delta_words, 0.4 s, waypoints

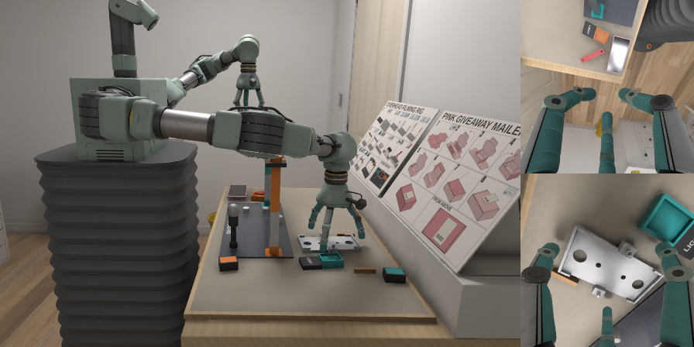R 201 410 920, 0 100 0, -100 0 -8, 142, tips 0 -82 147, 71 41 147, -71 41 146. L -44 132 1404, 0 100 0, -74 0 -67, 40, tips 0 28 146, 24 -14 146, -24 -14 146. Base. Camera 455, 0 25 97, 100 -1 0

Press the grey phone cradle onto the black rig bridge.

R down 18 tipaway 0t500500500i500500499m501500500 L right 0 close 1t500500500i500499500m499500500 B500500500
